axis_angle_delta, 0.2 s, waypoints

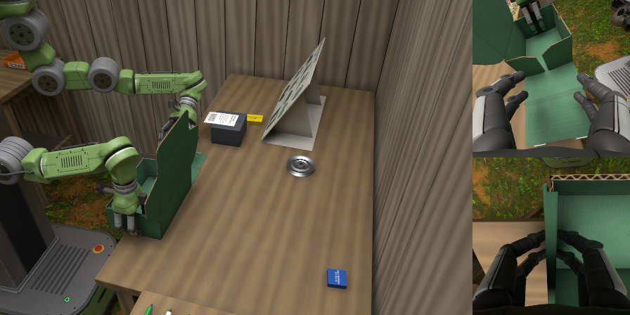R 537 -168 808, -1 0 -100, 4 100 0, 9, tips 18 -11 145, 18 13 146, -18 12 146, -18 -12 146. L 544 161 849, -4 -85 -53, -92 24 -31, 82, tips 18 48 147, 18 -49 147, -18 -48 147, -18 49 147. Base. Camera 973 -842 1640, -17 77 -61, 98 21 0

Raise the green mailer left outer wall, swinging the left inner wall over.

right position: 0.1 0.3 -0.1; rotation: -0.35 -0.24 -0.91 0.5; gripper: 3.6; thumb: 0.0 -1.5 0.1; index: 0.0 1.3 0.1; middle: 0.0 1.5 0.0; ring: 0.0 -1.5 0.0
left position: -0.6 1.6 1.0; rotation: 0.12 -0.81 -0.58 9.9; gripper: 8.1; thumb: 0.0 0.0 0.0; index: 0.0 0.0 0.0; middle: 0.0 0.0 0.0; ring: 0.0 0.0 0.0
base: 0.0 0.0 0.0
